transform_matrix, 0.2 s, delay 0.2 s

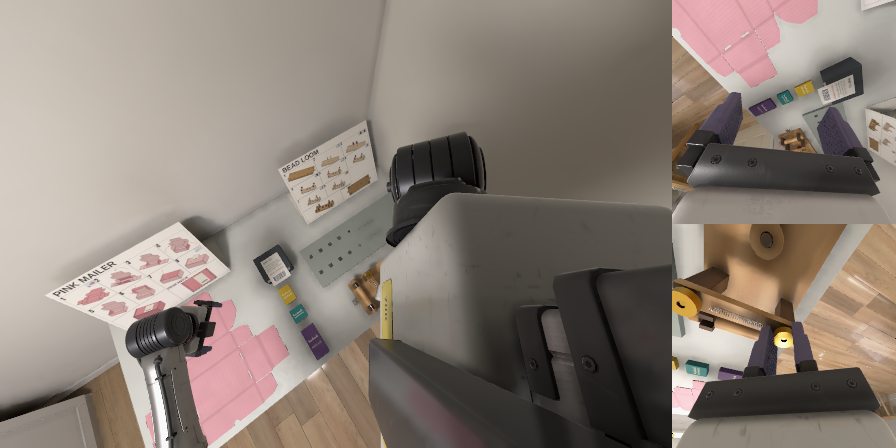R -16 -115 111, 0 0 -100, -97 26 0, 22. L 497 4 328, 0 0 -100, 0 -100 0, 94. Base. Head -86 69. Camera 164 -56 976, 2 -36 -93, -100 -7 0
right matrix: -0.261 -0.965 -0.002 -0.016 -0.965 0.261 0.003 -0.115 -0.003 0.003 -1.000 0.111; gripper: 0.022
left matrix: 1.000 0.000 -0.001 0.497 0.000 -1.000 -0.001 0.004 -0.001 0.001 -1.000 0.328; gripper: 0.094
base: 0.000 0.000 0.000
head: -1.502 1.200

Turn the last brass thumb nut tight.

right matrix: -0.931 -0.365 -0.001 -0.016 -0.365 0.931 -0.005 -0.114 0.003 -0.004 -1.000 0.111; gripper: 0.000
left matrix: 1.000 0.000 0.000 0.497 0.000 -1.000 0.000 0.004 0.000 0.000 -1.000 0.328
